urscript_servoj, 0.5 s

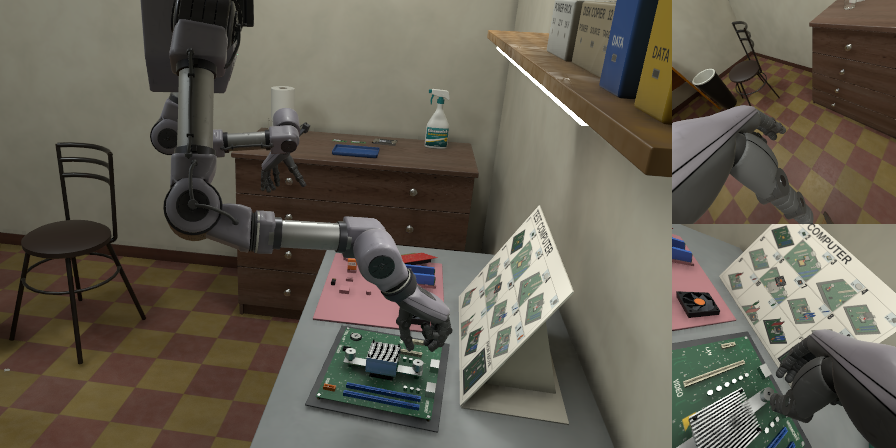R joints -9 32 94 37 -48 -10, 434 -443 93, 0 -1 -100, 99 17 0, 24, tips 15 28 124, 22 66 125, 5 68 125, -11 40 66, -27 37 59. L joints -29 -2 123 -27 -100 139, 219 359 139, 39 2 -92, 69 -67 27, 96, tips 15 12 123, 26 -105 124, 5 -106 125, -16 -106 122, -40 -102 103. Torso joints 618. Base. Camera 143 -1356 713, 12 92 -38, 99 -11 4
servoj([-0.1502, 0.5621, 1.6438, 0.6486, -0.8445, -0.1710]) # right
rq_move(192) # right
set_thumb([0.015, 0.028, 0.124]) # right
set_index([0.022, 0.066, 0.125]) # right
set_middle([0.005, 0.068, 0.125]) # right
set_ring([-0.011, 0.040, 0.066]) # right
set_little([-0.027, 0.037, 0.059]) # right
servoj([-0.5068, -0.0308, 2.1493, -0.4716, -1.7373, 2.4343]) # left
rq_move(0) # left
set_thumb([0.015, 0.012, 0.123]) # left
set_index([0.026, -0.105, 0.124]) # left
set_middle([0.005, -0.106, 0.125]) # left
set_ring([-0.016, -0.106, 0.122]) # left
set_little([-0.040, -0.102, 0.103]) # left
set_torso([0.618])
set_base([0.000, 0.000, 0.0000])

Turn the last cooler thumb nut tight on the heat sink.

servoj([0.0755, 0.6427, 1.3633, 1.2431, -1.1903, -1.1971]) # right
rq_move(183) # right
set_thumb([0.015, 0.025, 0.125]) # right
set_index([0.022, 0.068, 0.125]) # right
set_ring([-0.011, 0.040, 0.067]) # right
set_little([-0.027, 0.038, 0.059]) # right
set_base([0.000, 0.000, -0.0001])
